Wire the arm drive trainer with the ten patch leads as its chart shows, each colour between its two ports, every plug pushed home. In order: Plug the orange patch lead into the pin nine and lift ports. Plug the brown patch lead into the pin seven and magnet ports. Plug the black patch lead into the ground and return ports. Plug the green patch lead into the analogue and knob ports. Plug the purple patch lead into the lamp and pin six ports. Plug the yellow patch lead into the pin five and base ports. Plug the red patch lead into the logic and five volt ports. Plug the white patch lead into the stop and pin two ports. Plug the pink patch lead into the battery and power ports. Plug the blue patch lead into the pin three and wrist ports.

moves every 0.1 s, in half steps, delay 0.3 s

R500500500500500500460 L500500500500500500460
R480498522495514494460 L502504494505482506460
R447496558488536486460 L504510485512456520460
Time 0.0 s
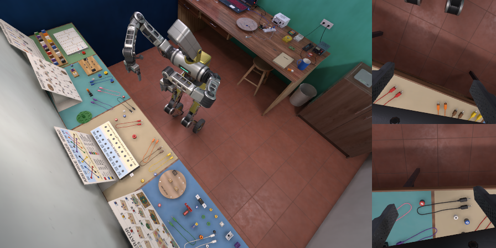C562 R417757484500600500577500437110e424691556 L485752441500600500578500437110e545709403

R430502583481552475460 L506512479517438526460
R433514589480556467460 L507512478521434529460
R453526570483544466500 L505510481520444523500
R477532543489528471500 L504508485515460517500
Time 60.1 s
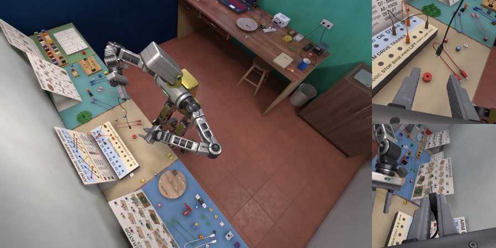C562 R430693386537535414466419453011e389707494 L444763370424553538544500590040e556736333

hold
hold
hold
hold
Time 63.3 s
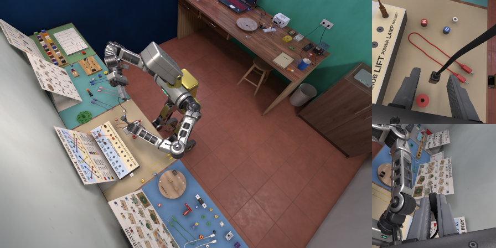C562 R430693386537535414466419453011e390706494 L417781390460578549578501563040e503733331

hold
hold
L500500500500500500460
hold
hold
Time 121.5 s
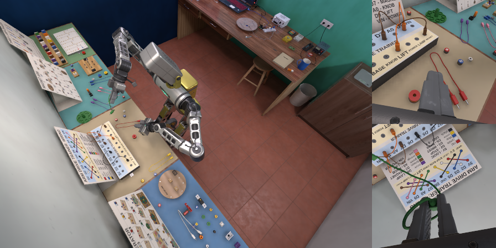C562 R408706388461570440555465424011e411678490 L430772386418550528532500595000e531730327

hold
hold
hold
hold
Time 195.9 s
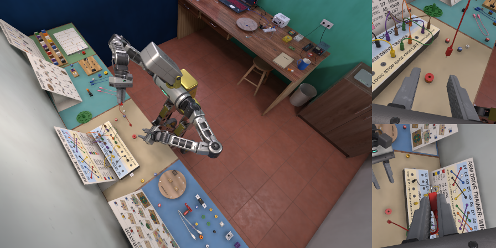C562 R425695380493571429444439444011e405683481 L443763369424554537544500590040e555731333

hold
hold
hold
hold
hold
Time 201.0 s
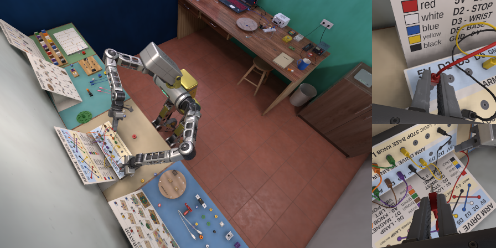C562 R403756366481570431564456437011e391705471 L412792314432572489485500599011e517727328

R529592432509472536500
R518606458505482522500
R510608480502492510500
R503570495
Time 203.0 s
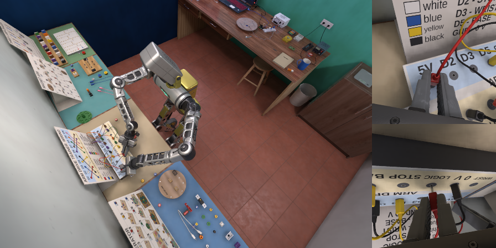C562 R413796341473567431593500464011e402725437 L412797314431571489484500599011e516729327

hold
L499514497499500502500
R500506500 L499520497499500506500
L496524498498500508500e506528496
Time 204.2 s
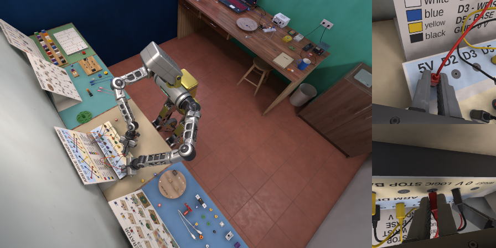C562 R413798341473564428593500464011e401729437 L412799314430570489484500599011e516731327

R495518497509500495500 L500498500502502501500
R496510498
R498500499500500500500
R500498500
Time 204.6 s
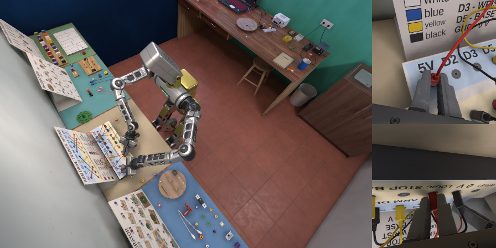C562 R413799341473567430593500464011e402727436 L412799314430570488484500599011e516732327

hold
hold
R500498500500500500517 L500498500500498500513
hold
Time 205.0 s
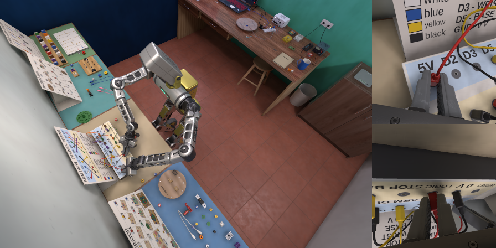C562 R413799341474567430593500464011e402727437 L412799314430570489484499599011e517732327

R500498500
L502502501
hold
hold
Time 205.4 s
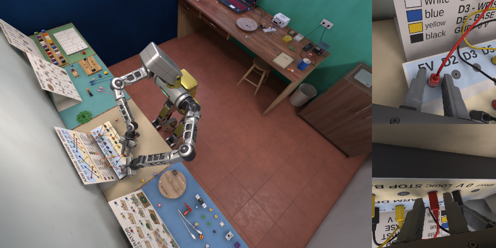C562 R413799341474567430593500464028e402727437 L412799314430570489484499599024e517731327

R509484522e494478513 L522486504
R525456563e480452537 L560460514
R529436595498506495500e468440560 L590444526
R519438607495514484500e459450578 L600452542500502500500
R491450609493524470500 L593460561499508502500e613516515
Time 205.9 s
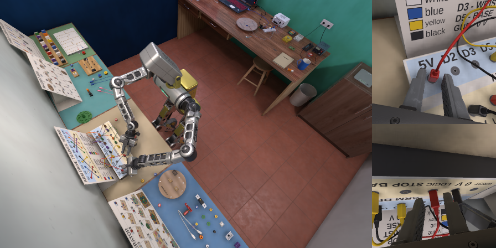C562 R414796344473567430593500464028e401725438 L416797315430570489484499599024e519731327

R459456607489536454500 L576458582500518504500e601522521
R438458603486546446500 L553452597502528510500e578514523
R430462602486548442500 L531444609503538513500
R428462601484548441500 L517440615504544515500
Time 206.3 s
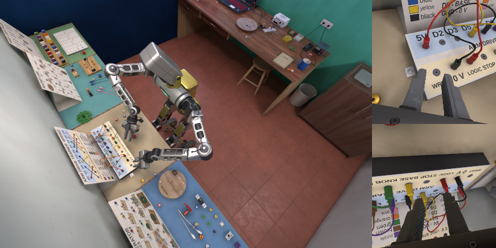C562 R414783369475568431584479450028e389715461 L437785328428569492489500599024e547730330

R428462601486550442500e493518655 L510436616503546517500
R432464602488550443500e511516650 L505434616503548517500
R438466603488550443500e525524644 L505434616503550517500
R446472610488550443500e539534639 L503450593502540514500
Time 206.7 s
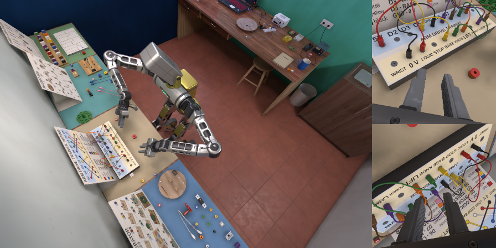C562 R399774391480570431546444430028e384719493 L442773351422561516518499598024e556732333

R455476614491550442500 L501474547
R466482619492552443500
R475488624492552443500
R484492628492552443500
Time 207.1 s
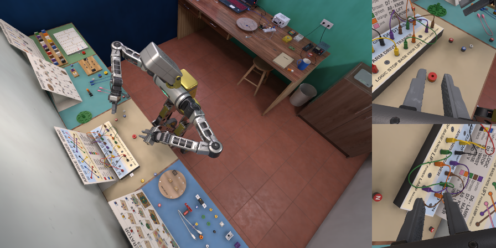C562 R388768414484571432493430429028e391725523 L443763369424553536543501590024e555731333

R486494629492552443500
R488494628494550444500
R488494630496550445500e592570554
R488494630497552443500e581564535
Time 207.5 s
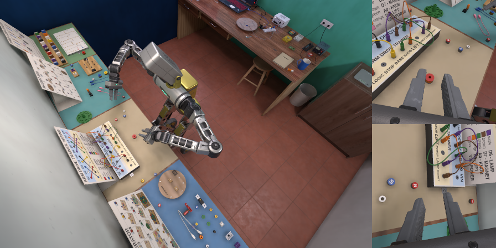C562 R383765440488573432441440446028e409740545 L443763369424553536543500590024e555731333

R488494630497554443500e574552525
R488494630497552443500e565536518
R488494630497552443500e556522514
R490494602500540455500e534512508
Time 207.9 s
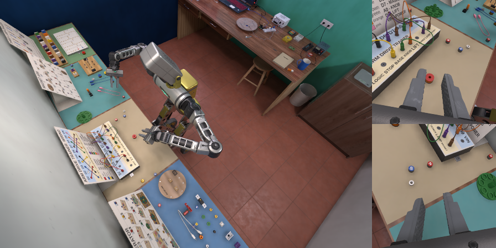C562 R381764467493574433407470477028e427753554 L443763369424553537543500590024e555731333

R495498551501520476500e515502505
R497500514
hold
hold
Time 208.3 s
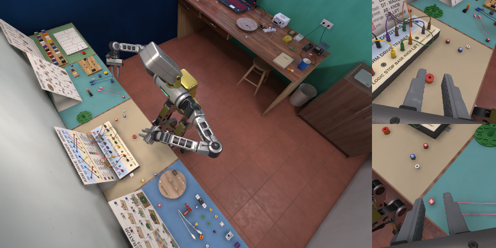C562 R379763487497574433400500504028e435757556 L443763369424553536543500590024e555730333

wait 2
B499500504
B498500511
B497500520
B496500528
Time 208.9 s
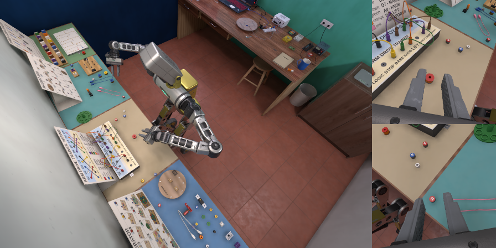C562 R379763487497574433400500504028e435756556 L443763369424553536543500590024e556731333

R501500498 B494500535
R501500498 B493500542
L503500499 B492500550
B491499557
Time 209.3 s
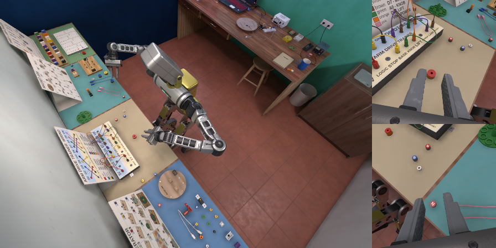C562 R378763480502574433400501498028e428756552 L450763366421553531537500593024e566731339

B490499562
R500500500 B489499567
R500500497 B488499572
B488499576
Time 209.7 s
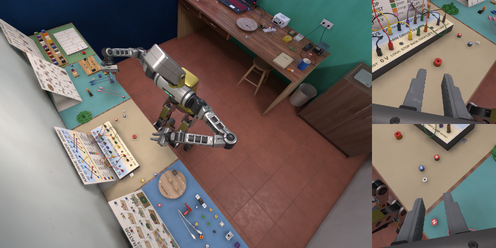C562 R378763464512574434402501482028e416756542 L466763362418553519523500597024e587731354

B487499580
L500500500 B487499582
B486499584
B486499585
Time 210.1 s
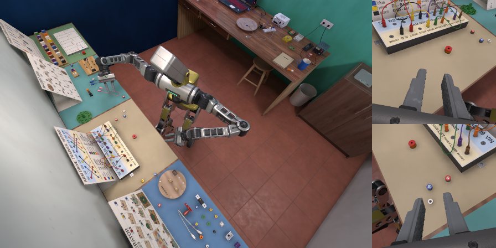C562 R381763443524574438407501464028e405756529 L487763360415553503504500600024e604731372

L500500500 B486499586
B487499585
B487499583
B487499580
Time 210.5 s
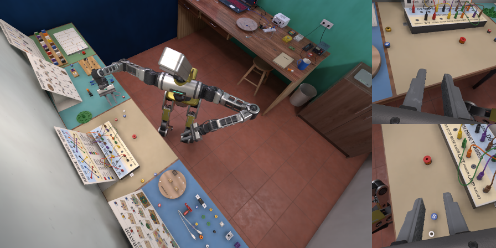C562 R393763416540574447420501440028e390756502 L517763365418553480476500597024e629731413

B487499578
B488499574
B489499570
B490500565
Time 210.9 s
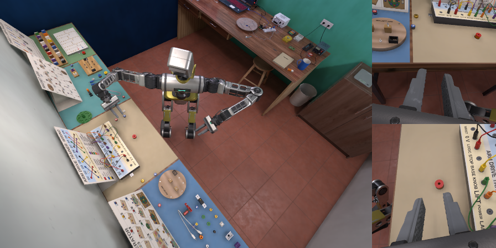C562 R406763397551574457435501424028e386756484 L539763374424553463456500590024e637731440

B490500559
B491500552
R498500502 L498500500 B493499546
B494500539
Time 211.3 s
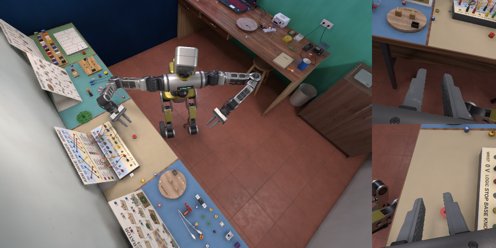C562 R425763380559574470454501411028e386756458 L560763389435553446436500577024e639731479

B495500531
B496500523
R498500500 B498500515
L498500498 B499500507
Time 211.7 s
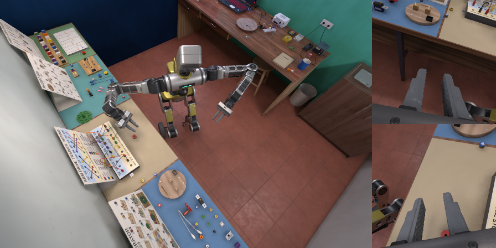C562 R436763374563574477465501406028e388756449 L568763398442553439428500569024e638731494

B502500503
B508500504
R500500500 B517500508
B525500512
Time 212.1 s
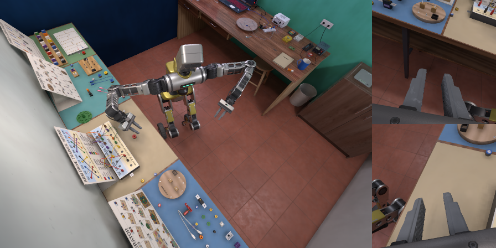C562 R441763372564574480469500405028e389756444 L572763402445553436424500566024e636731501

B532500515
B538501518
B544501521
B551501524
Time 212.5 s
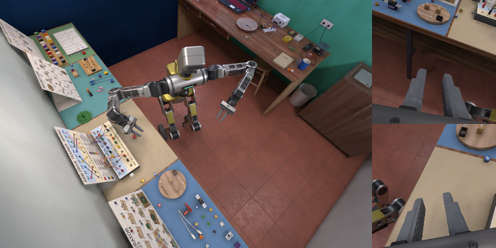C562 R447762363564574481472500404028e394756432 L577763397446553435423500564024e639731496

B556501526
B561502528
R502500499 B564502531
B568502533
